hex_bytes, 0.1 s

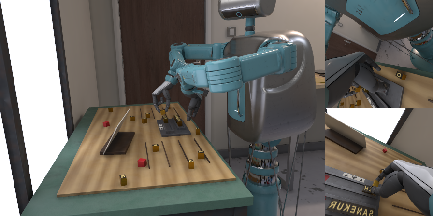R -12 322 1275, 10 96 -26, -98 13 12, 9, tips 15 30 124, 15 61 125, 6 45 63. L 113 320 1137, -19 98 10, -46 0 -89, 27, tips 15 -18 125, 16 -75 125, 6 -43 74. Base. Camera 401, -1 24 97, 100 4 0

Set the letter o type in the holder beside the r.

8687D484083F7E276AFFF8008008008008008008008008008568358207D98A86C9B85800800800800800800800800800800800800
